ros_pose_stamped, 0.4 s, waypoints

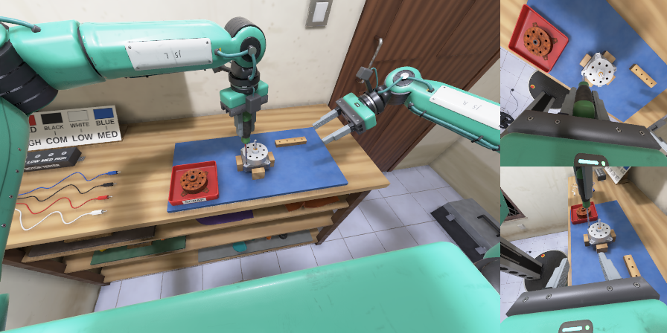R 508 -295 201, -1 82 -58, 100 0 0, 58. L 538 -74 221, -1 0 -100, 45 -89 -1, 29. Base. Head -10 50. Camera 131 -16 548, 63 -11 -77, -17 -98 0
right_pose: {position: {x: 0.5085, y: -0.2950, z: 0.2012}, orientation: {x: -0.627, y: -0.629, z: -0.323, w: 0.327}}
right_gripper: {position: 0.0584}
left_pose: {position: {x: 0.5378, y: -0.0740, z: 0.2209}, orientation: {x: -0.973, y: -0.230, z: 0.002, w: 0.002}}
left_gripper: {position: 0.0287}
base: {forward: 0.0000, left: 0.0000, turn_left: 0.000}
head: {pan: -0.175, tilt: 0.871}

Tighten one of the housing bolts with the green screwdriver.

right_pose: {position: {x: 0.5085, y: -0.2949, z: 0.2011}, orientation: {x: -0.627, y: -0.629, z: -0.323, w: 0.327}}
left_pose: {position: {x: 0.5380, y: -0.0740, z: 0.2168}, orientation: {x: -0.990, y: 0.140, z: 0.001, w: 0.004}}
left_gripper: {position: 0.0000}
